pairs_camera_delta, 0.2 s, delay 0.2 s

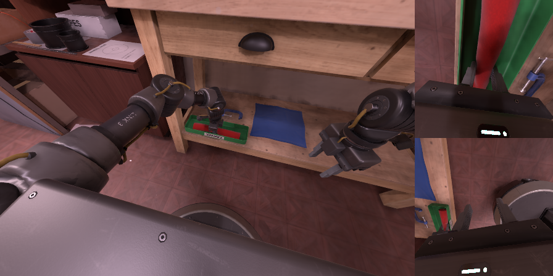R 334 76 410, 0 60 80, 6 80 -60, 55. L 49 -51 854, 6 42 91, 27 -88 39, 32. Base. Camera 917, 0 -61 -80

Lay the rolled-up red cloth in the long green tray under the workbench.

R: position x=+0 y=+0 z=+0 rotation rx=+0.1 ry=+0.0 rz=+0.0 | L: position x=+0 y=-1 z=-2 rotation rx=+0.1 ry=+0.0 rz=+0.0 grip=+16 | base forward=+0 left=+0 turn_left=+0.0
